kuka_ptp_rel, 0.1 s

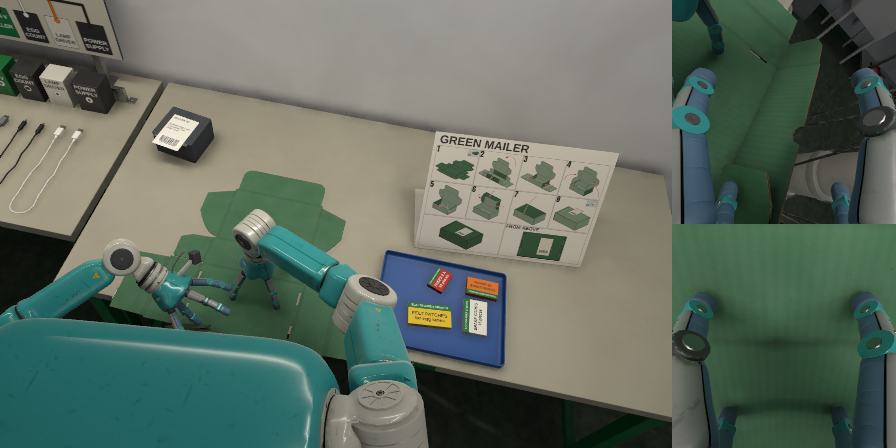R joints 53 9 -61 62 -129 83 19, 463 -39 863, 0 0 -100, -79 -62 0, 126, tips 0 -73 123, 73 0 123, 0 73 123, -73 0 123. L joints 22 28 -39 101 -95 71 -66, 327 40 948, -24 -78 -58, -18 -55 81, 126, tips 0 73 123, 73 0 123, 0 -72 124, -73 0 123. Torso joints 589. Base. Camera -133 -191 1983, 57 -1 -82, 7 -100 6

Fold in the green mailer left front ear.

R: PTP_REL {A1 -0.01, A2 0.02, A3 0.00, A4 0.05, A5 -0.01, A6 0.01, A7 0.02}
